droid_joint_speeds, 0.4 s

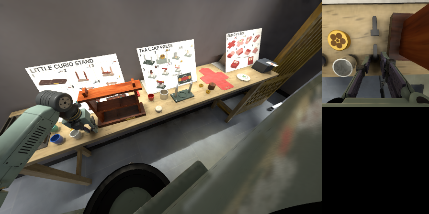R joints -75 87 81 119 92 93 -32, 661 111 822, 12 -3 -99, -21 -98 0, 27. Torso joints 606. Base. Camera 221 -43 1332, 54 -36 -76, -55 -83 0

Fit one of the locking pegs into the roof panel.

[0.01, 0.00, 0.00, 0.00, 0.00, 0.00, -0.01, 0.78, 0.000, 0.000, 0.000, 0.000]
